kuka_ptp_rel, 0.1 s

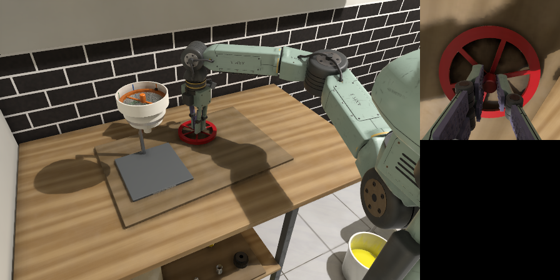R joints 13 103 -96 73 -76 88 118, 790 249 826, 0 0 -100, 85 52 0, 16. Torso joints 580. Base. Camera -29 436 1403, 76 -22 -61, -27 -96 0

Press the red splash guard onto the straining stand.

PTP_REL {A1 -0.04, A2 0.88, A3 2.11, A4 -0.93, A5 0.20, A6 2.47, A7 -0.33}
GRIP(0.4)
